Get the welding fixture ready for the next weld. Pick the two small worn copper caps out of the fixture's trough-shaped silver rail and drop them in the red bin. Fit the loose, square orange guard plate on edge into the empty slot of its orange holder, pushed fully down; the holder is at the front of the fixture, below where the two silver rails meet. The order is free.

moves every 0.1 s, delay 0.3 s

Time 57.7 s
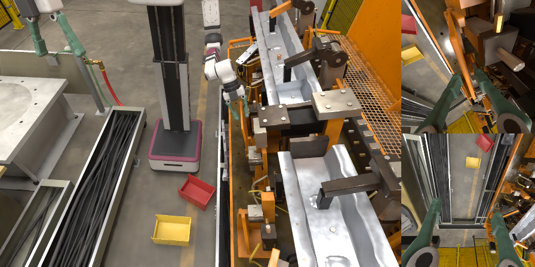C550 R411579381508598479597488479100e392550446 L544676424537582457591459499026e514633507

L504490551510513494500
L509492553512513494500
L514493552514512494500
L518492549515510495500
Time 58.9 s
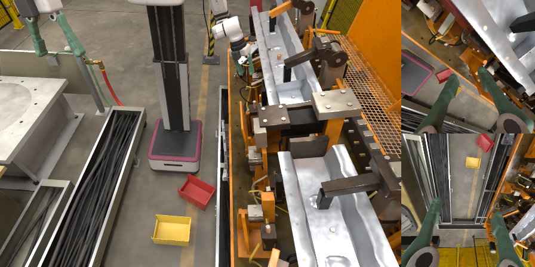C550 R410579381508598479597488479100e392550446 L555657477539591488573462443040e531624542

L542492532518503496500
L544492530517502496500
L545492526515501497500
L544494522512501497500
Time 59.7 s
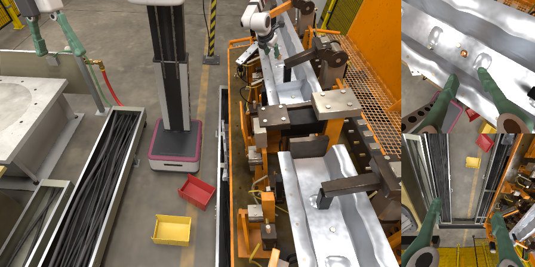C550 R411579381508598479597488479100e392550446 L590650507548582531565491424040e571574543

hold
hold
L500507507
L502515513
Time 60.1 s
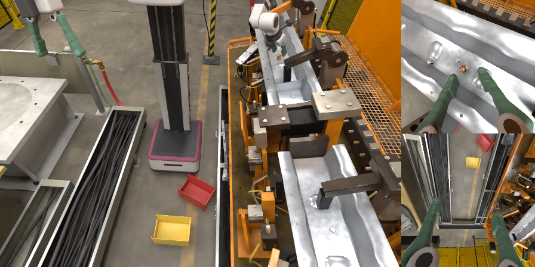C550 R411579381508598479597488479100e392550446 L597650510549581534564493424040e573566540

L504517514
R500499501 L506516511500500499500
L507515508
L507513505
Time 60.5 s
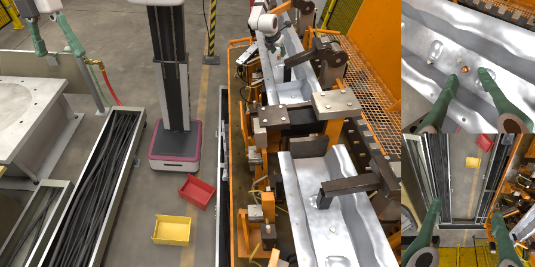C550 R410579381508598480597488479100e392550446 L597653512549581534564493424040e570572544

L504507503
L501502501
hold
L500500500500500500460
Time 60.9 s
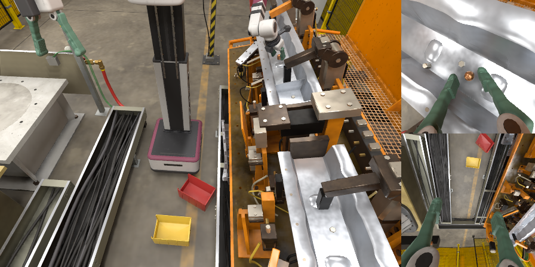C550 R411579381508598479597488479100e392550446 L600660517549580534564493424040e565582550

hold
hold
hold
hold
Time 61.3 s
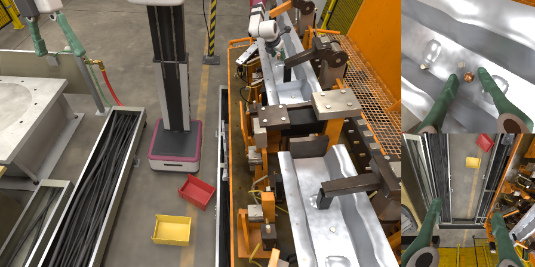C550 R410579381508598479597488479100e392550446 L600660517549580534564493424040e565583550

hold
hold
hold
hold
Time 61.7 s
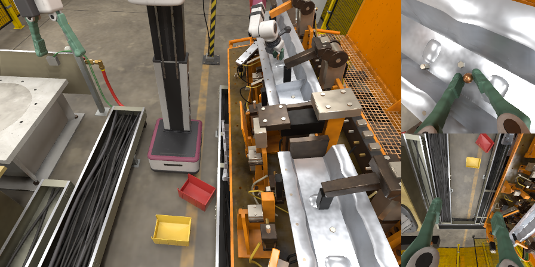C550 R410579381508598479597488479100e392550446 L600660517549580534564493424019e565583550

hold
L499498499
L497489495
L492480490499499500500
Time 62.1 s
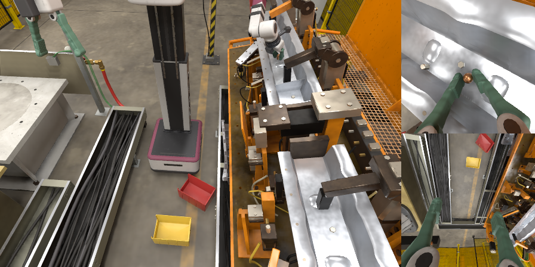C550 R410579381508598479597488479100e392550446 L600660517549580534564493424018e565583550

L481478484497498502500
L470481480495497504500
L460492478493495507500
L452502478490493509500
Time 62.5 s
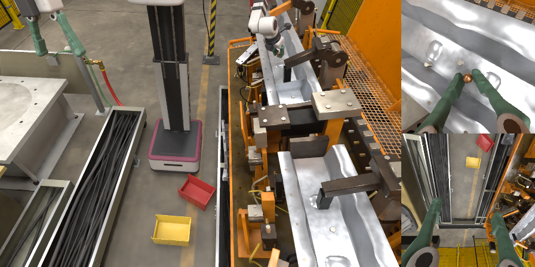C550 R411579381508598479597488479100e392550446 L598654513549581533565491424017e568577547

L450507477489493510500
L451510477489493510500
L452513476489493510500
L452515475489493510500
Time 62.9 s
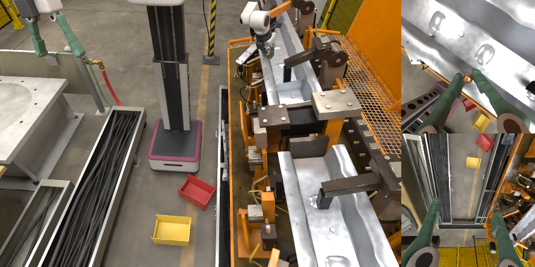C550 R410579381508598479597488479100e392550446 L580652503539589525571488431017e572571541

L453516475490493509500
L454518474491493508500
L455520474492493508500
L457522474492494509500
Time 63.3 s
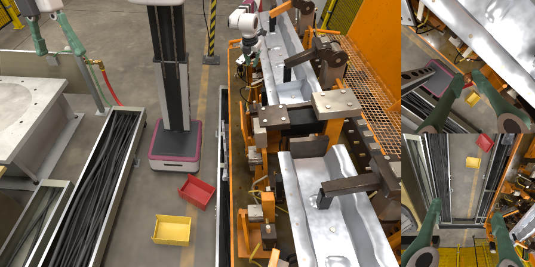C550 R411579381508598479597488479100e392550446 L559657491523597512580488441017e560597545

L459524474492494509500
L461527474492493508500
L463529474493493507500
L464530474494494507500
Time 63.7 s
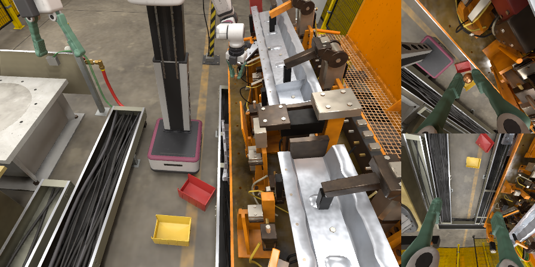C550 R410579381508598479597488479100e392550446 L540667479510600501587492451017e534623539

L466531474494495508500
L468533474494494508500
L470535474495494507500
L473536475496495507500
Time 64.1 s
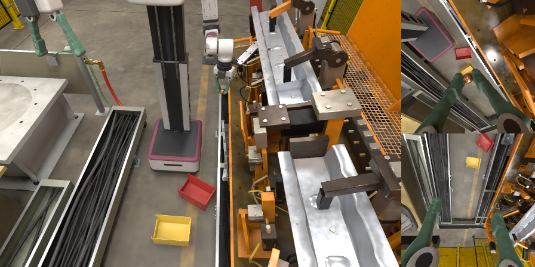C550 R410579381508598479597488479100e392550446 L524680466499600492592498460017e513632531

L475538475496495507500
L476539475496495506500
L478538476497495506500
L481536478498495505500
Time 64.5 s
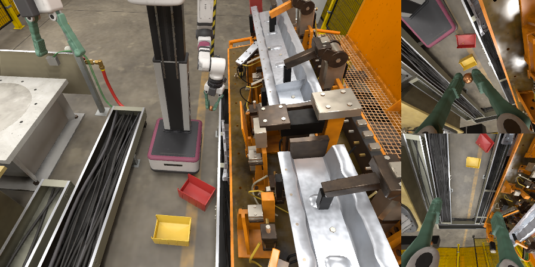C550 R410579381508598479597488479100e392550446 L511696454489598485594506467017e504634523

L487530483498496504500
L492522488498497503500
L497511494
hold
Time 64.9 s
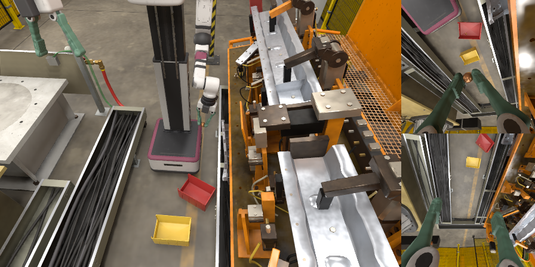C550 R410579381508598479597488479100e392550446 L501713443482596481596513473017e502634510

hold
hold
hold
L502500501
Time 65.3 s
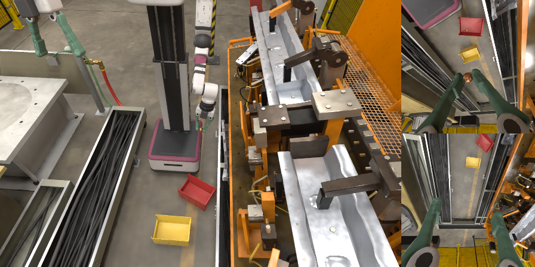C550 R410579381508598479597488479100e392550446 L500717441480596479596514475017e502634505

hold
hold
hold
R500501501 L500501500
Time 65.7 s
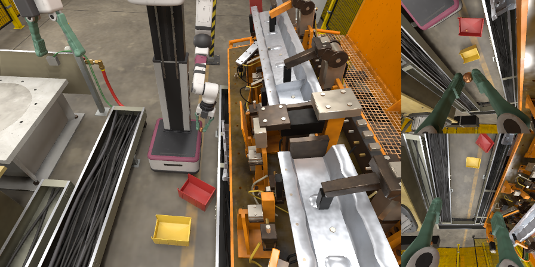C550 R410579381508598479597488479100e392550446 L500717441481596479596514475017e502634505

R500504500e500504500 L500504500e501503498
R500508500e500507500 L500508500e501508499
R500511500e500511500 L500511500e501513500
R500515500e500515500 L500515500e501517500
R500518500e500519500 L500519500e501519500
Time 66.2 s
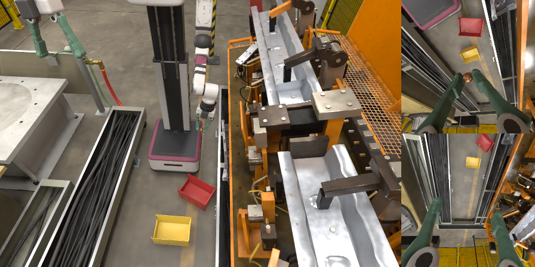C550 R410581381508598479597488479100e392551446 L500719441481596479596514475017e502634505

R500522500e500522500 L500522500e501520498
R500525500e499525500 L500524500e501519496
R500523500e499523500 L500522500e500519497
R500520500e500520500 L500519500500500500500e500519500
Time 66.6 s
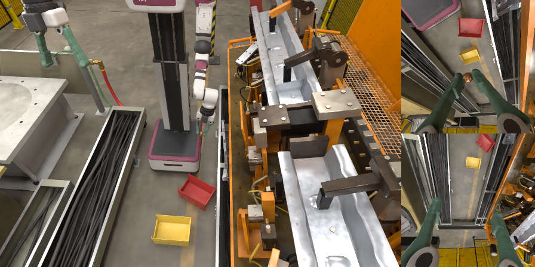C550 R411588381508598479597488479100e392558446 L500727441480596479596514475017e502641505

R500518501e500519500 L500518500e500520500
R500518501e500519500 L500519500e500520500
R500519501e500520500 L500519500e500520500
R500521500e500521500 L500520500e500520499
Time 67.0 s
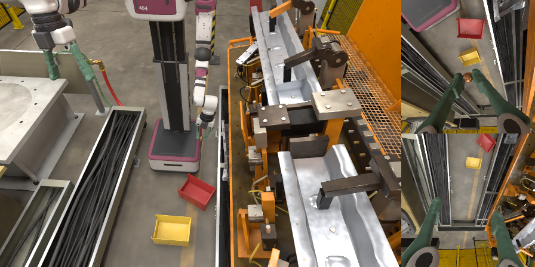C550 R410598381508598479597488479100e392568445 L500736441480596479596514475017e502649504

R500520500e500519500 L500519500e500520500
R500518500e500518500 L500518500e500520501
R500519500e500519500 L500520501e500520500
R500520501e500520500 L500520500e500520500
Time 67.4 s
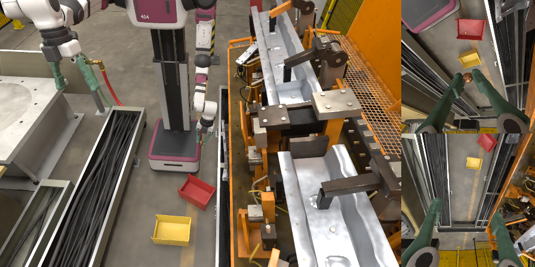C550 R411607381508598479597488479100e392577445 L500745441480596479596514475017e502658503

R500521501e500521500 L500520500e500520499
R500520500e500520500 L500520500e500520500
R500519500e500518500 L500519500e500520501
R500519500e500519500 L500519500e500520500
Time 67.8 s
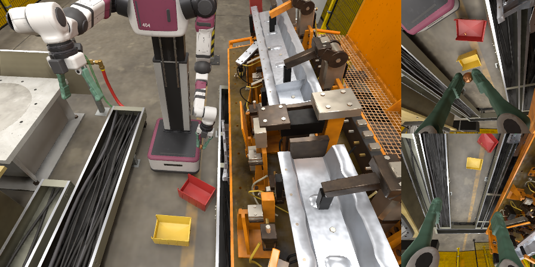C550 R411616381508598479597488479100e392586445 L500754441480596479596514475017e502667503

R500519500e500519500 L500519501e500520500
R500518500e500519500 L500518500e500520501
R500519500e500520500 L500519500e500520500
R499520501e500521500 L500520500e500520499
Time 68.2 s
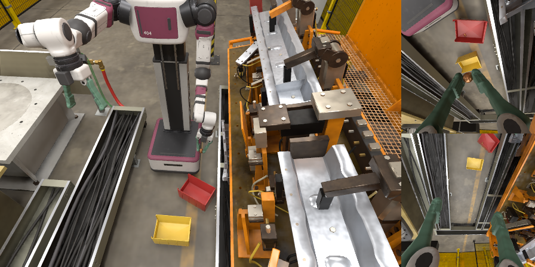C550 R411625381508598479597488479100e392595445 L500763441480596479596514475017e502676503

R500520500e500521500 L500520500e500520500
R500520500e500519500 L500519500e500520500
R500519500e500519500 L500519500e500520500
R500519501e500519500 L500519500e500520500
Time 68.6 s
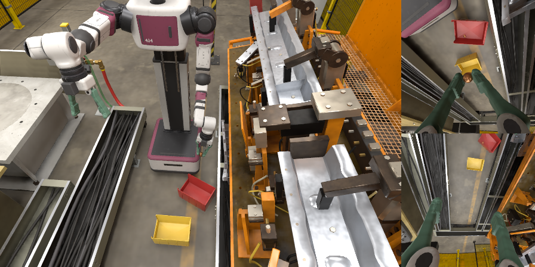C550 R410634381508598479597488479100e392604445 L500772441480596479596514475017e502685504

R500520500e500520500 L500520500e500520500
R500520500e500520500 L500520500e500520500
R500519500e500520500 L500519500e500520500
R500518500e500519500 L500518500e500520501
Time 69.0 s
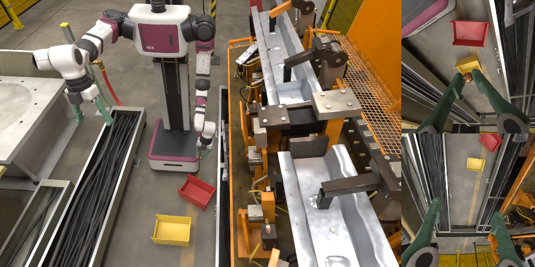C550 R411643381508598479597488479100e392612445 L500781441480596479596514475017e502694504

R500517501e500517500 L500517501e500520502
R500513501e501513500 L500513500e500520504
R500508500 L500509500e500514503
R500504500 L500505501e500506501
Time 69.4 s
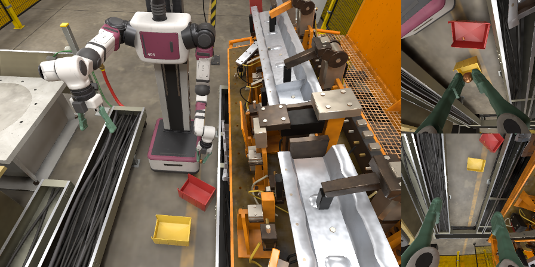C550 R411651381508598479597488479100e392621445 L500790441480596479596514475017e502703504

hold
hold
hold
R500501500
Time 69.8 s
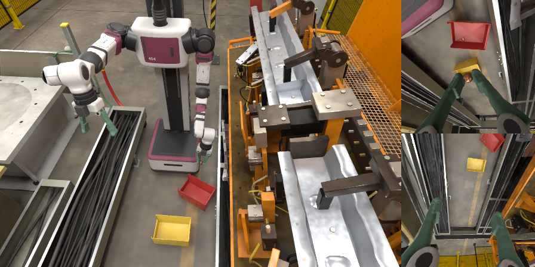C550 R411654381508598479597488479100e392625446 L500793441480596479596514475017e502709505

R500503500 L500502500
R500506500e500506500 L500505500e500505499
R500509500e500509500 L500509500e500511500
R500513500e500513500 L500513500e500515501
R500516500e500517500 L500517500e500518500
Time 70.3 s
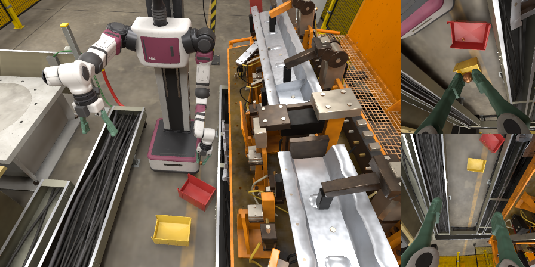C550 R410655381508598479597488479100e392626446 L500794441480596479596514475017e502709505

R500520500e500521500 L500521500e500520499
R500524500e499524500 L500524500e500520498
R500526500e499526500 L500525500e500520497
R500524500e499524500 L500523500e500520498
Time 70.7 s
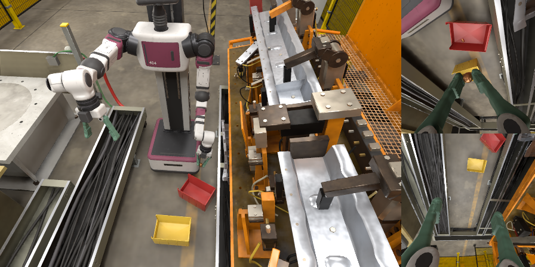C550 R411662381508598479597488479100e392632446 L500800441480596479596514475017e502715505

R500521501e500521500 L500520500e500520499
R500519501e500520500 L500519500e500519500
R500518500e500518500 L500518500e500520500
R500519500e500519500 L500519500e500520500
